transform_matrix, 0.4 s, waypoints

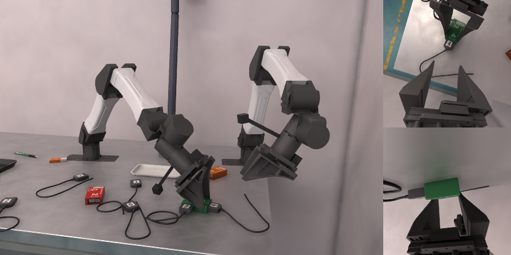R 437 140 19, 23 73 -65, -96 29 -2, 44. L 436 245 106, 12 -53 -84, -99 1 -14, 56. Camera 1211 153 411, -97 -6 -24, -6 100 1
right matrix: -0.172 -0.957 0.233 0.437 -0.622 0.289 0.727 0.140 -0.764 -0.020 -0.645 0.019; gripper: 0.044
left matrix: -0.084 -0.990 0.116 0.436 -0.846 0.009 -0.533 0.245 0.526 -0.143 -0.838 0.106; gripper: 0.056

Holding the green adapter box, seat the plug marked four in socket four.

right matrix: -0.170 -0.957 0.235 0.438 -0.611 0.290 0.736 0.142 -0.773 -0.019 -0.634 0.018; gripper: 0.034
